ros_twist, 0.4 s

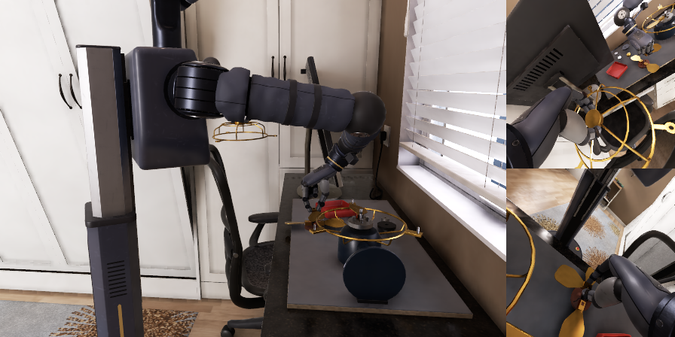R 475 -77 87, 0 0 -100, -89 45 0, 2, tips 15 35 124, 16 59 125, 6 45 63, -10 42 56, -22 42 51. L 405 322 325, 0 0 -100, -87 49 1, 33, tips 15 -24 124, 23 -71 126, 7 -72 125, -10 -43 56, -22 -42 51. Base. Camera -117 -932 454, 41 89 -23, 91 -42 -2

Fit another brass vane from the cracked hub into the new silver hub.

right_twist: {linear: {x: -0.084, y: -0.061, z: 0.173}, angular: {x: 0.00, y: -0.02, z: -0.03}}
right_gripper: {position: 0.000}
right_thumb: {thumb_x: 0.000, thumb_y: 0.000, thumb_z: 0.000}
right_index: {index_x: 0.000, index_y: 0.000, index_z: 0.000}
right_middle: {middle_x: 0.000, middle_y: 0.000, middle_z: 0.000}
right_ring: {ring_x: 0.000, ring_y: 0.000, ring_z: 0.000}
right_little: {little_x: 0.000, little_y: 0.000, little_z: 0.000}
left_twist: {linear: {x: 0.000, y: 0.000, z: 0.000}, angular: {x: 0.00, y: 0.00, z: 0.00}}
left_gripper: {position: 0.018}
left_thumb: {thumb_x: 0.000, thumb_y: 0.000, thumb_z: 0.000}
left_index: {index_x: 0.000, index_y: 0.000, index_z: 0.000}
left_middle: {middle_x: 0.000, middle_y: 0.000, middle_z: 0.000}
left_ring: {ring_x: 0.000, ring_y: 0.000, ring_z: 0.000}
left_little: {little_x: 0.000, little_y: 0.000, little_z: 0.000}
cmd_vel: {linear: {x: 0.000, y: 0.000}, angular: {z: 0.000}}
